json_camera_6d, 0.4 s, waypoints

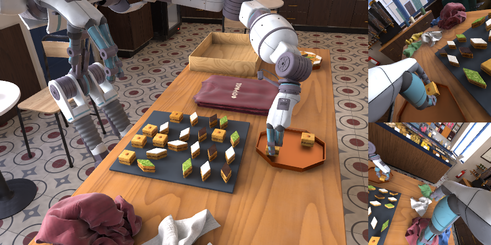R -198 -127 668, 5 84 54, 79 30 -53, 119, tips 21 -14 152, 30 130 154, 6 130 155. L 288 72 985, 5 84 54, 36 -52 77, 20, tips 22 -31 153, 22 -88 154, 9 -55 81. Base. Camera 652, -5 -84 -54
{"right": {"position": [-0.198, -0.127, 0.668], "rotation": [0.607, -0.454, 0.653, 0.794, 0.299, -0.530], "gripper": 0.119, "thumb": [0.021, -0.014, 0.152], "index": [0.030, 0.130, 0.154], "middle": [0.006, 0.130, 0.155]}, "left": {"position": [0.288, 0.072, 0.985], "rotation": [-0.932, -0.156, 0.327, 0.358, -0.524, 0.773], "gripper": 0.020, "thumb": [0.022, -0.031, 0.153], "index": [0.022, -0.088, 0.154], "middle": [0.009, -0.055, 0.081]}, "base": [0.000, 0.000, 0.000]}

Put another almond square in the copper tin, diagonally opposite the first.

{"right": {"position": [-0.198, -0.127, 0.668], "rotation": [0.607, -0.454, 0.652, 0.793, 0.299, -0.531], "gripper": 0.119, "thumb": [0.021, -0.014, 0.152], "index": [0.030, 0.130, 0.154], "middle": [0.006, 0.130, 0.155]}, "left": {"position": [0.289, 0.080, 0.990], "rotation": [-0.932, -0.154, 0.328, 0.358, -0.524, 0.773], "gripper": 0.023, "thumb": [0.022, -0.030, 0.153], "index": [0.022, -0.089, 0.154], "middle": [0.009, -0.055, 0.080]}, "base": [0.000, 0.000, 0.000]}
